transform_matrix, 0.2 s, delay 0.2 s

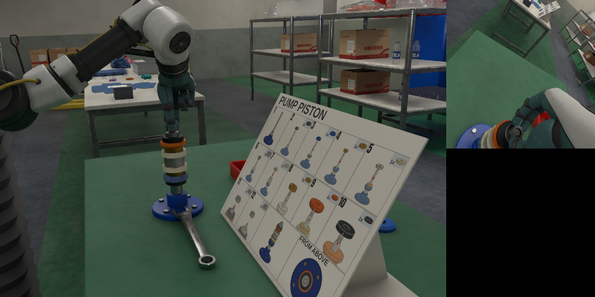R 497 -294 1006, 0 0 -100, 33 95 0, 14, tips 15 32 124, 24 61 124, 6 61 125, -10 43 56, -22 42 51. Base. Camera 265 -1150 1209, 36 89 -29, 92 -39 -4
matrix: -0.945 0.327 -0.003 0.497 0.327 0.945 0.001 -0.294 0.003 0.000 -1.000 1.006; gripper: 0.014; thumb: 0.015 0.032 0.124; index: 0.024 0.061 0.124; middle: 0.006 0.061 0.125; ring: -0.010 0.043 0.056; little: -0.022 0.042 0.051
base: 0.000 0.000 0.000

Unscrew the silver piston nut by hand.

matrix: -0.533 0.846 -0.003 0.498 0.846 0.533 0.001 -0.292 0.002 -0.002 -1.000 1.006; gripper: 0.021; thumb: 0.015 0.028 0.124; index: 0.024 0.064 0.124; middle: 0.006 0.065 0.125; ring: -0.010 0.042 0.057; little: -0.021 0.041 0.052
